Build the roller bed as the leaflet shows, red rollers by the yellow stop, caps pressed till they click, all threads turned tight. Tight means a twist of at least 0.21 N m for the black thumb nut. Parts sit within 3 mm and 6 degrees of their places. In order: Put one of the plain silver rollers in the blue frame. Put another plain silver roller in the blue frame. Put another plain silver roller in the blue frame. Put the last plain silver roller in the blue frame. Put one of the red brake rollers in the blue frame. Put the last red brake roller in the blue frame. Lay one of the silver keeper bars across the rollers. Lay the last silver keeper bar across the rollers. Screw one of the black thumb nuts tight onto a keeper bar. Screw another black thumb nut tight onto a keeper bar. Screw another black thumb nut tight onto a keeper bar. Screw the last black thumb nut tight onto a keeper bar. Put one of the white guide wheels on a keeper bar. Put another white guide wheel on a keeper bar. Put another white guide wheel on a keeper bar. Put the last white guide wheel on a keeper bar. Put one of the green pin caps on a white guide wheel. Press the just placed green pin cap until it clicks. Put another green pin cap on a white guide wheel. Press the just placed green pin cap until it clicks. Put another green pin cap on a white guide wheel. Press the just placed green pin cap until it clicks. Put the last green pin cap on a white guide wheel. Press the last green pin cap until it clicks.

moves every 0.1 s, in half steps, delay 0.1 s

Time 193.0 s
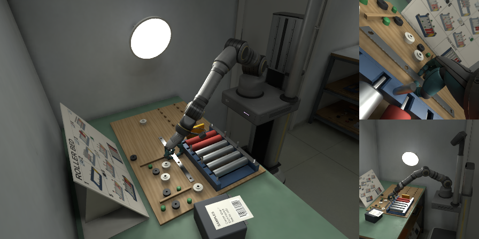C533 R485659417500600500412500453008t514522590i515550592m505536562e551569481

Rt502516493i503487491m500500497
Rt502516493i503486491
Rt502517492i503484490m500500497
Rm500500497
hold
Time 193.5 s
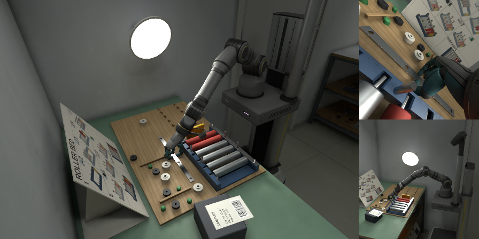C533 R485659418500600500412500453006t514525590i515550591m505536559e551569481

Rm500500497
hold
hold
R499484502i503483489m500500498
R500462500
R501432498
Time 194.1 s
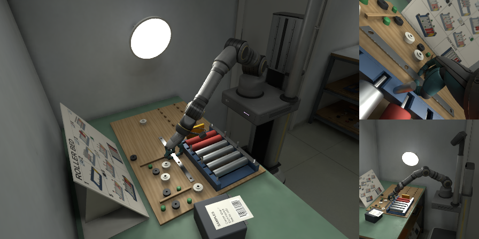C533 R485659418500600500412500453006t515525590i516550592m505536555e551569481

R508412495m500501499
R528404490
R551406480
R577420466
R591438459500498500500
